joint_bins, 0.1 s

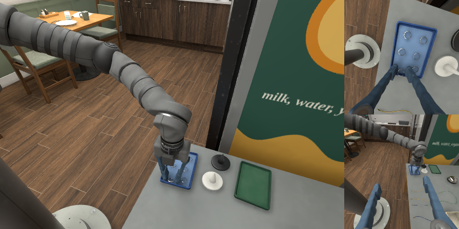R joints -9 48 28 139 -103 95 -73, 357 -226 302, 31 82 -49, 95 -25 19, 124. L joints 68 13 -82 66 -142 101 98, 602 48 24, 0 0 -100, 97 -23 0, 24. Camera 606 -306 578, -1 77 -64, 100 3 2

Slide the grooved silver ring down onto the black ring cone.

128 128 128 128 128 128 128 255 128 128 128 128 128 128 128 49
